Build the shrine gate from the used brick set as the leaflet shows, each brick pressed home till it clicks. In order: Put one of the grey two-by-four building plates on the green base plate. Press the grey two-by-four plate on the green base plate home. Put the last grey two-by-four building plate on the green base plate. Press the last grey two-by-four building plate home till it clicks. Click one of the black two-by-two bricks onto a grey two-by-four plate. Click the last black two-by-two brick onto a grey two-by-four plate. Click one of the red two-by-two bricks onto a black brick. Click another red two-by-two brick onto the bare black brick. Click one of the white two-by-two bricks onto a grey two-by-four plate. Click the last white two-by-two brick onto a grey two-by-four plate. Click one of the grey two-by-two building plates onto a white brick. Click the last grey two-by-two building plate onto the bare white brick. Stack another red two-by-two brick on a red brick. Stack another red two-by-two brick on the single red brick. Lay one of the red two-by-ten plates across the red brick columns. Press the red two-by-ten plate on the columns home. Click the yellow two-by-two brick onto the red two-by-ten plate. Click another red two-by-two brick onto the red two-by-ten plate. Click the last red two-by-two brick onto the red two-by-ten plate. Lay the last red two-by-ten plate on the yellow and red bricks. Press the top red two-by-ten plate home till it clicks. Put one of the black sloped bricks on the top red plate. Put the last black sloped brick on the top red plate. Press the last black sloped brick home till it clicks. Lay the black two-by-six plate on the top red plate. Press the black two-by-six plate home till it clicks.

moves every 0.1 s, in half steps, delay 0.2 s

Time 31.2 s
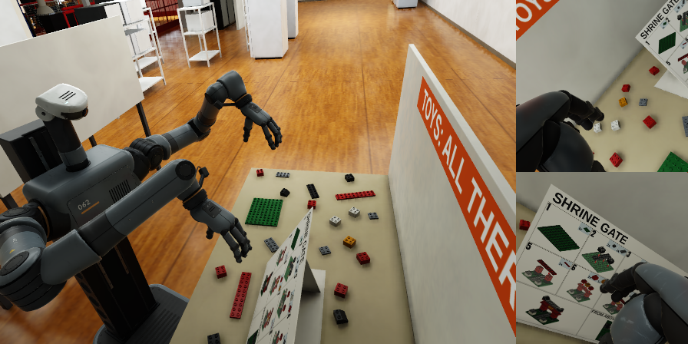C533 R467655400500600500585500448096t517487622i529606624m506607625r482607621e384617349 L493635499500600500414500552096t517513622i529394623m506393625r482393621e426646561

hold
R500496500 L500496500
R500490500e500490500 L500490500e500490500
R500480500e500480500 L500480500e500480500
R498470500e500470500 L498470500e498470500
R498462500e500462500 L498462500e500462500
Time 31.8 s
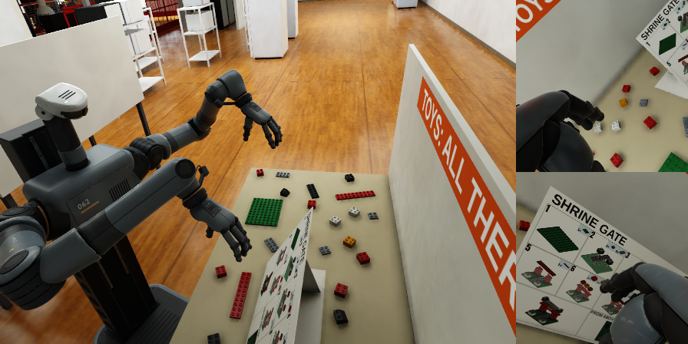C533 R467653400500600500585500448096t517487622i529606624m506607625r482607621e384616349 L494633499500600500414500552096t517513622i529394623m506393625r482393621e426645561

R500452500e500456500 L498452500e502456500
R500450500e500454502 L500450500e504452498
R500454500e500456500 L500454500e502456500
R500456500e500458500 L500456500e500458500
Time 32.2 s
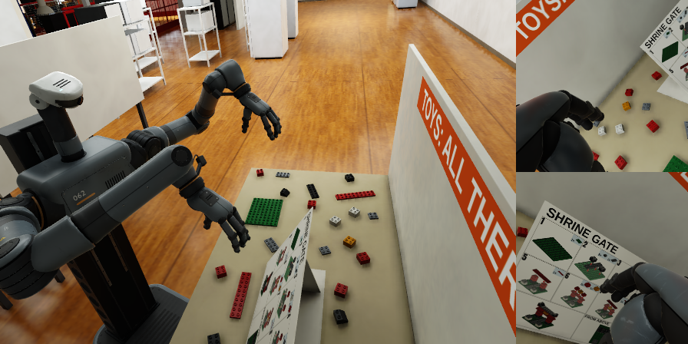C533 R467644400500600500585500448096t517487622i529606624m506607625r482607621e384608349 L493624499500600500414500552096t517513622i529394623m506393625r482393621e426637561

R500456500e500458500 L500456500e500458500
R500456500e500458500 L500456500e500458500
R500458500e500458500 L500458500e500458500
R500460500e500458500 L500460500e500460500
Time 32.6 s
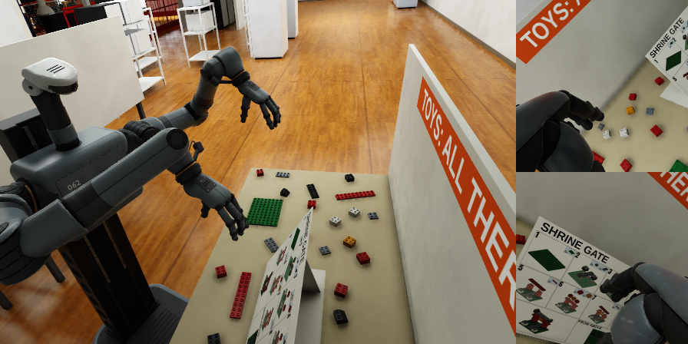C533 R467634400500600500585500448096t517487622i529606624m506607625r482607621e384599349 L493614499500600500414500552096t517513622i529394623m506393625r482393621e426627561

R498458500e500458500 L500458500e500458500
R498460500e500458500 L498460498e500458500
R500458500e500458500 L498458498e500458500
R500460498e500460500 L500460500e500460500
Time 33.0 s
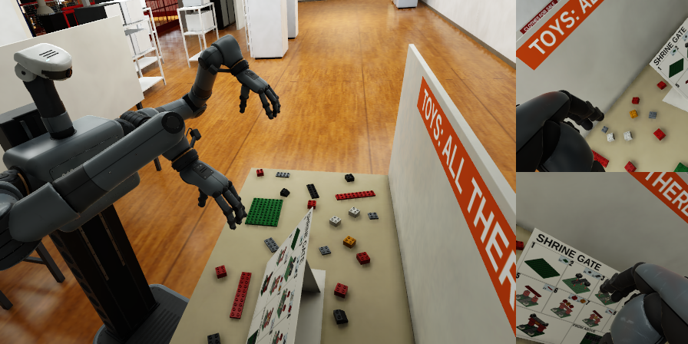C533 R467625400500600500585500448096t517487622i529606624m506607625r482607621e384590349 L494605499500600500414500552096t517513622i529394623m506393625r482393621e426618561

R500460500e500460500 L500460500e500460500
R500462500e500460500 L500460500e500460500
R500458500e500460500 L500458500e500460500
R500458500e500460500 L500458500e500460500
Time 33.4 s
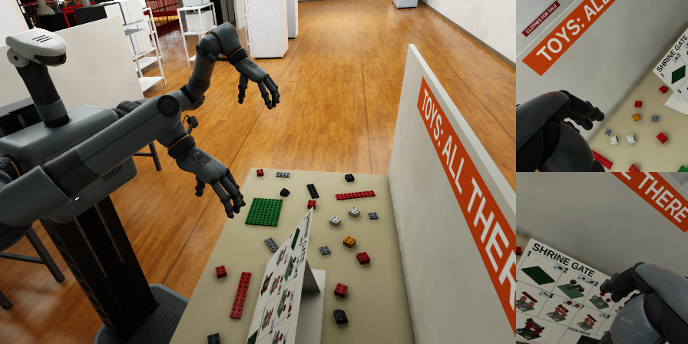C533 R467617400500600500585500448096t517487622i529606624m506607625r482607621e384581349 L493597499500600500414500552096t517513622i529394623m506393625r482393621e426610561

R500460500e500460500 L498460500e500460500
R500462500e500460500 L500462500e498462500
R498458500e500458500 L500460500e500460500
R498458500e500458500 L500458500e500458500
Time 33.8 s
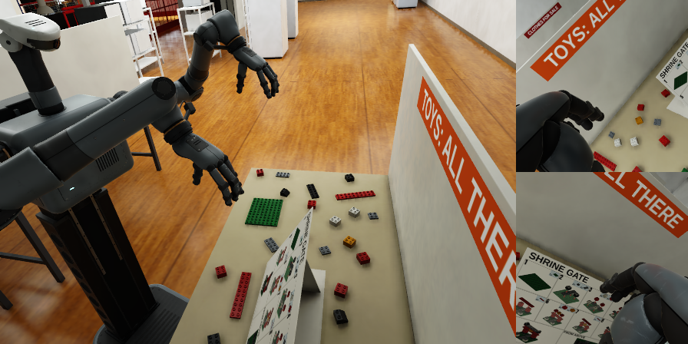C533 R467608400500600500585500448096t517487622i529606624m506607625r482607621e384572349 L493588499500600500414500552096t517513622i529394623m506393625r482393621e426601561

R500460500e500460500 L498458500e500458500
R500462500e500462500 L498462500e498460500
R500468500e500464498 L500468500e496466500
R500476500e500470498 L500478500e496474500
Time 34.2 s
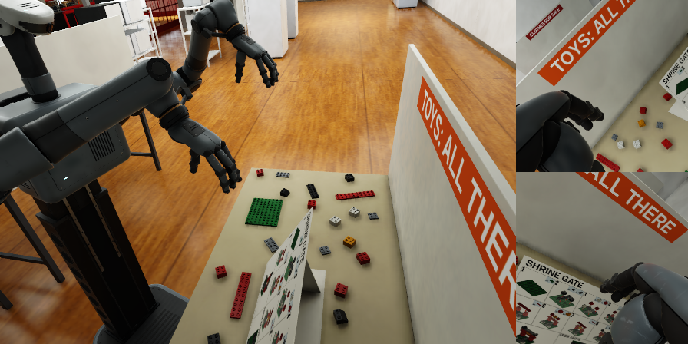C533 R467599400500600500585500448096t517487622i529606624m506607625r482607621e384564349 L493579499500600500414500552096t517513622i529394623m506393625r482393621e426592561

R500488500 L500488500
hold
hold
hold
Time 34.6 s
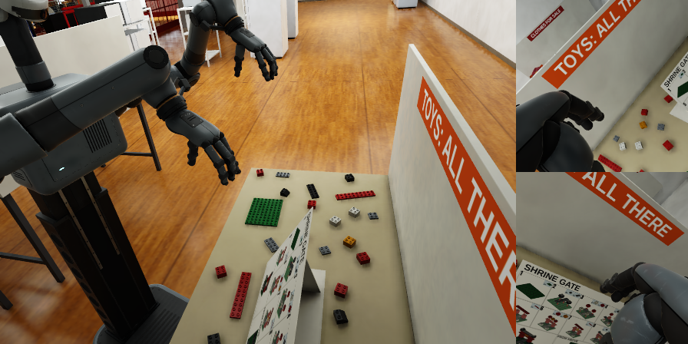C533 R467595400500600500585500448096t517487622i529606624m506607625r482607621e384558349 L493575499500600500414501552096t517513622i529394623m506393625r482393621e426587561

hold
hold
B500500503
B500500511
B500500523
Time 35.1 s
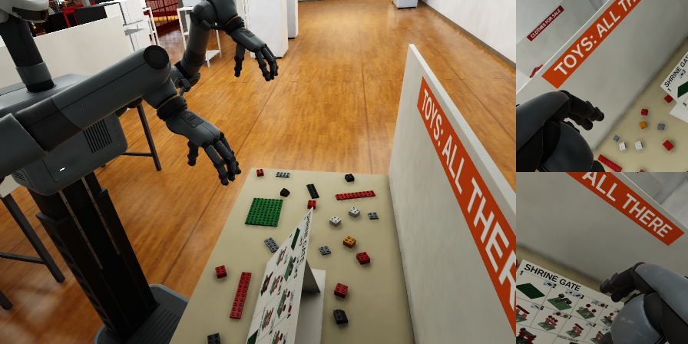C533 R467595400500600500585500448096t517487622i529606624m506607625r482607621e384558349 L493575499500600500414500552096t517513622i529394623m506393625r482393621e426587561

R500500502 B500500537
L500500506 B500500548
R500498506 B500500558
L498500506 B500500565
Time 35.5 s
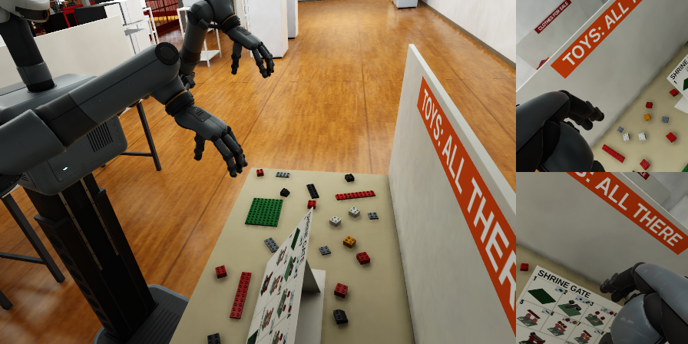C533 R471595409500600500589500454096t517487622i529606624m506607625r482607621e391558351 L490575510500600500411500545096t517513622i529394623m506393625r482393621e420586565

B500500571
R500500502 B500500576
B500500579
B500500580
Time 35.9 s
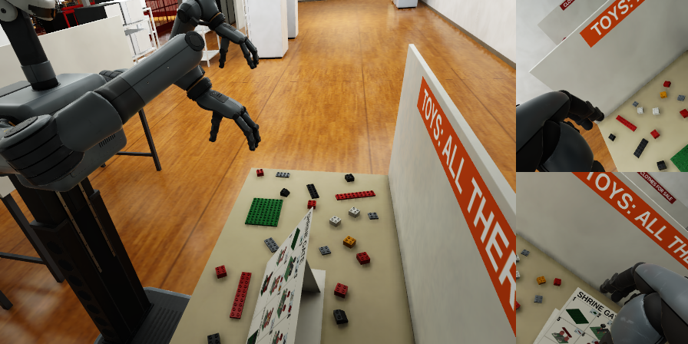C533 R479595435500600500596500472096t517487622i529606624m506607625r482607621e410558361 L477575538500600500404500527096t517513622i529394623m506393625r482393621e399587577

B500500580
B500500576
B500500571
B500500563
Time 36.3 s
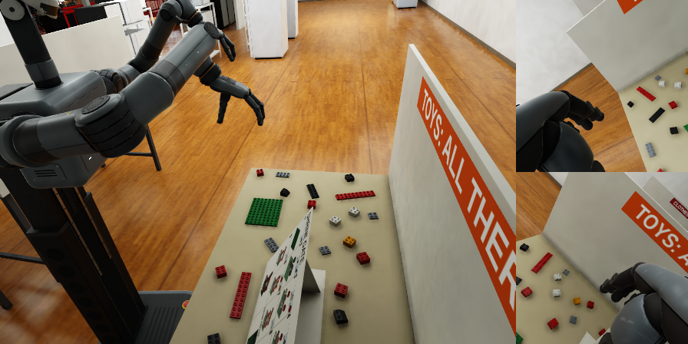C533 R481595467500600500600500496096t517487622i529606624m506607625r482607621e431558379 L455575567500600500400500504096t517513622i529394623m506393625r482393621e370587586

R500500496 B500500555
R501500496 B500500545
L502500497 B500500534
B500500522
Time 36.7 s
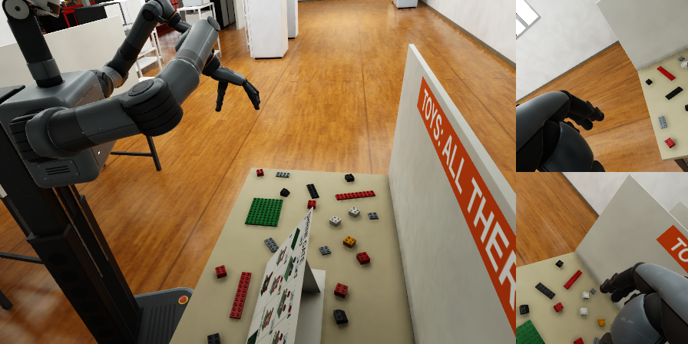C533 R477595492500600500599500514096t517487622i529606624m506607625r482607621e445558397 L434575585501600500401501485096t517513622i529394623m506393625r482393621e345587588

R501500496 B500500510
R502500494 L504498495 B504500497
B513500485
B525499472
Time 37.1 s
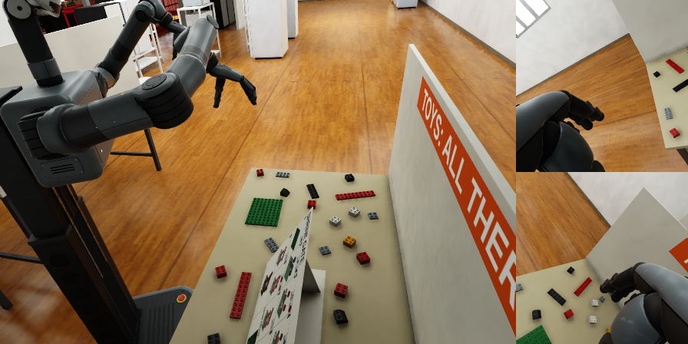C533 R475595499501600500598500519096t517487622i529606624m506607625r482607621e450558404 L427575589501600500402501480096t517513622i529394623m506393625r482393621e336587588

R511504499 B536499460
R515506497 L517504498 B546498450
B554497442
L508500496 B560496435
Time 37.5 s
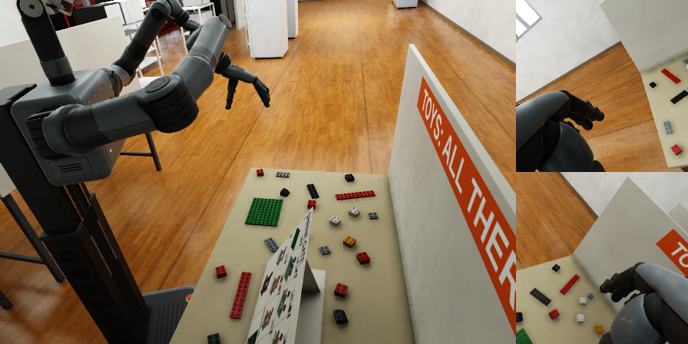C533 R489595489501600500599499511096t517487622i529606624m506607625r482607621e455558398 L449575583501600500401501488096t517513622i529394623m506393625r482393621e354587590

B563496433
B565496433
B565496432
B563496433
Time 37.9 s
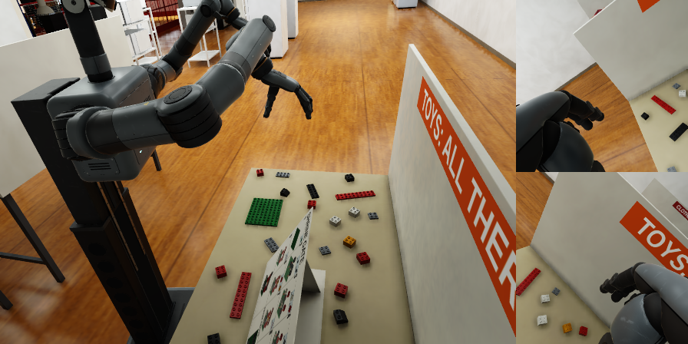C533 R519595462500600500600500491096t517487622i529606624m506607625r482607621e466558382 L498575563500600500400500508096t517513622i529394623m506393625r482393621e403586589

B559496437
B554497444
B546497453
B537498462
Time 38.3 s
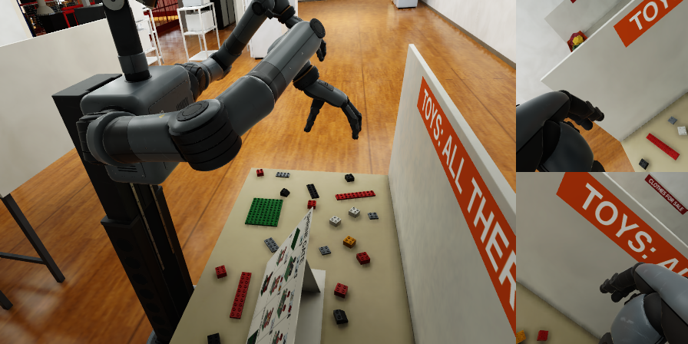C533 R543596431500600500596500471096t517487622i529606623m506607625r482607621e475558362 L543576533500600500404500528096t517513622i529394623m506393625r482393621e455586577

B527499473
L491498507 B515499486
R493496509 L491498509
hold
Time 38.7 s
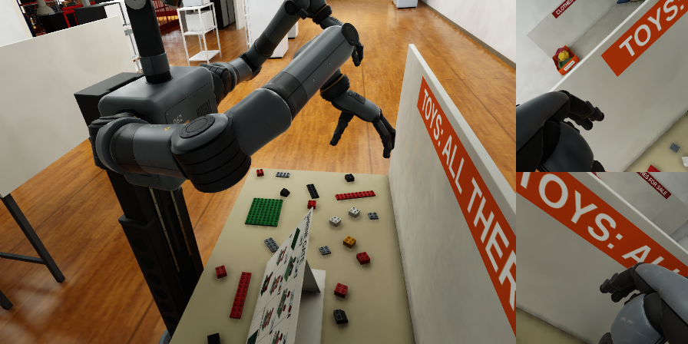C533 R554596411500600500592500462096t517487622i529606623m506607625r482607621e478558349 L564575513500600500407500538096t517513622i529394623m506393625r482393621e485586565

hold
R498498500
L502500496
hold
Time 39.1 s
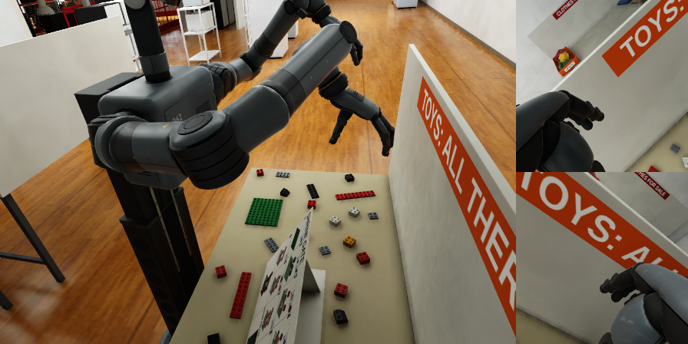C533 R552595413500600499592499462096t517487622i529606623m506607625r482607621e479558348 L563575515501600500407501538096t517513622i529394623m506393625r482393621e487586565

hold
hold
hold
hold
